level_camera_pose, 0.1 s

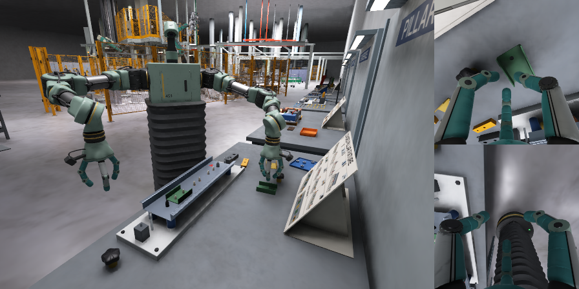R -385 357 632, 0 100 0, -62 0 79, 69, tips 0 -42 147, 37 21 147, -37 21 146. L 233 432 826, 0 100 0, -40 0 -92, 30, tips 0 23 147, 20 -11 147, -20 -12 147. Base. Camera 492, 0 33 94, 100 -1 0
R404589408500600500438500579069t500500500i500500500m500500500 L558608457500600500460500408030t500500500i500500500m500500500 B500500500

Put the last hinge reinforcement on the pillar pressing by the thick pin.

L558616458500600500461500408020t500495500i496503500m504503500
